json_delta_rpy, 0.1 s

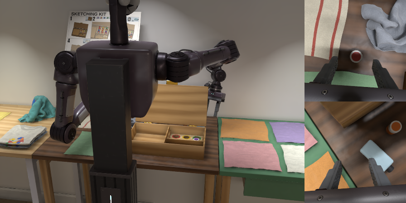R 488 -373 111, -29 15 -95, 48 88 -1, 49. L 421 175 93, 31 0 -95, 0 -100 0, 64. Base. Camera -1165 -346 814, 92 16 -36, 17 -99 -1

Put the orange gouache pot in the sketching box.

{"right": {"position": {"x": 0.6, "y": 14.5, "z": -4.4}, "rotation": {"roll": 0.5, "pitch": 0.6, "yaw": 4.1}}}
